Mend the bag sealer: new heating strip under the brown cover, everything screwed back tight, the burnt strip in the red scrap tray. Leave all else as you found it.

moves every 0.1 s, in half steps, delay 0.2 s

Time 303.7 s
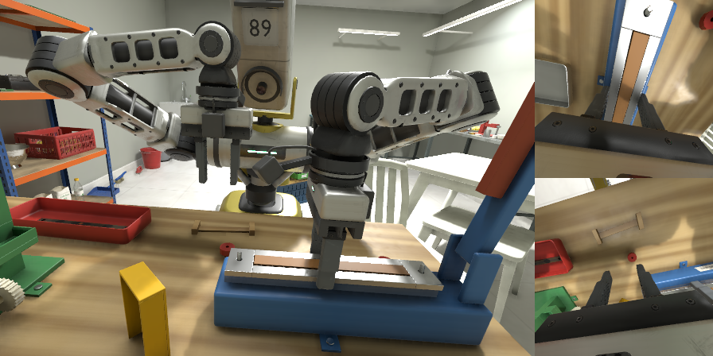C518 R483539360500600500600500497044e413495373 L524555323500600500504500600049e585498363

L500500500
hold
hold
hold
hold
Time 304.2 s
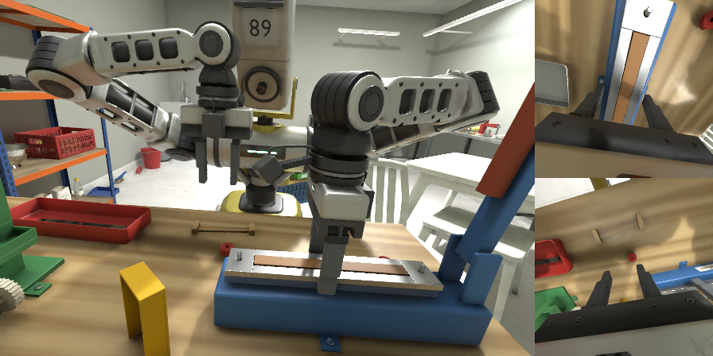C518 R483539360500600500600500497044e413495373 L524555323500600500504500600068e585498363

hold
L500502500
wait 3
R509502491500472500500 L502478502
R517504482500444500500 L503458505500500498476e496478514
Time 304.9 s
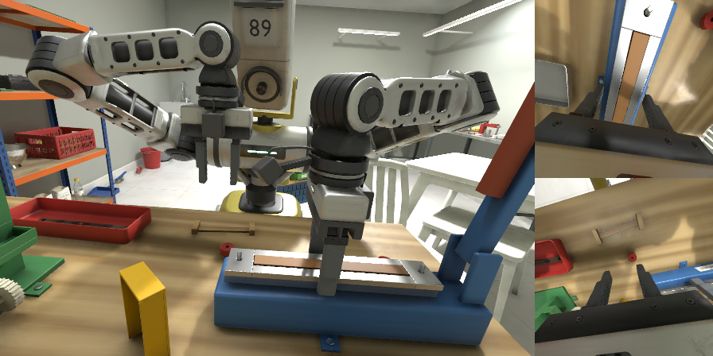C518 R483539360500600500600500497044e413495373 L524556323500600500504500600068e585498362

R519516478500434500500 L517454510501500494500
R519530480498440500500 L531464521499500490500
R514548486498456500500 L554478536498500484500
R509558491500472500500 L574490551499500476500
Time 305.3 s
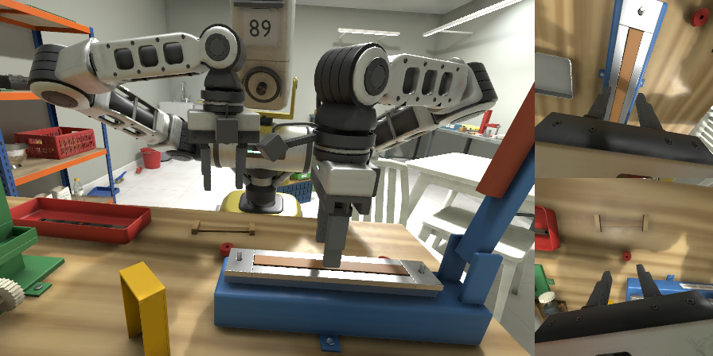C518 R487541356500600500594500534044e416499369 L526548325503600500504500600044e584495365

R503564496500488500500e497524490 L585498558500500472500
R500564498 L588500561500500472500
R500558500 L590500563500500470500e544488545
R500552500500500500500 L586502561500500470500e541490542
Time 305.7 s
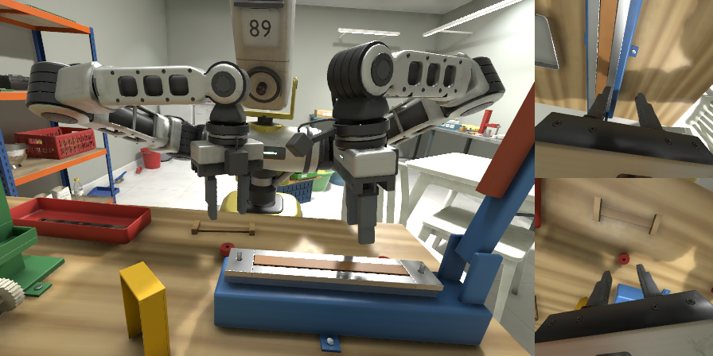C518 R488554354500600500587500550044e417505365 L542546336520598499504500600044e592491372

R500532500 L572516550499500476500e536502531
R500510500 L555532538501498482500e528510518
L535546523502498488500
L518554513501500494500
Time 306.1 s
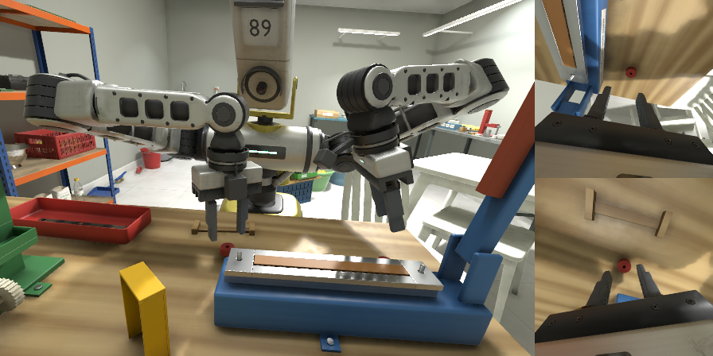C518 R488563354500600500586500550044e416510363 L559548347538592498504501600044e602490380

R500500500 L507556505
L502548502500500498500
L498528500
L498510500
